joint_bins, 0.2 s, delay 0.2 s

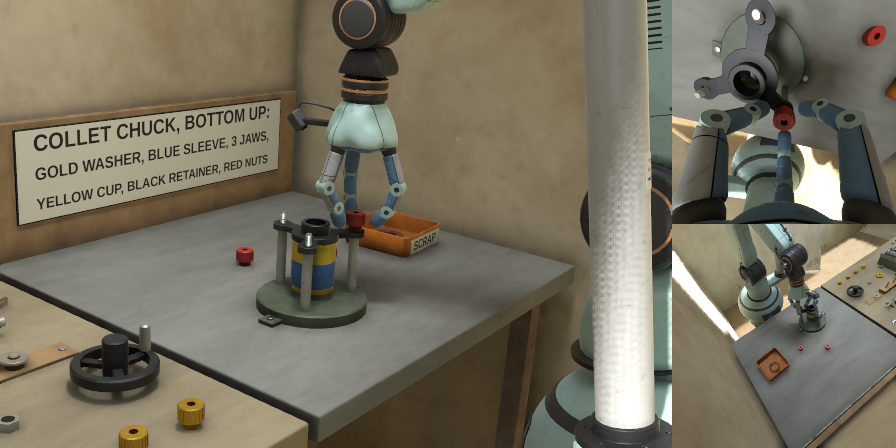R joints -11 -7 126 -2 51 114, 310 61 126, -1 1 -100, -21 -98 -1, 39, tips 0 -27 147, 24 13 146, -23 14 146. Torso joints 192. Base. Camera -313 936 434, 57 -77 -29, -79 -61 6

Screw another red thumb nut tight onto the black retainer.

139 133 113 130 137 59 70 128 128 128 128 128 128 128 128 128 128 128 128 128
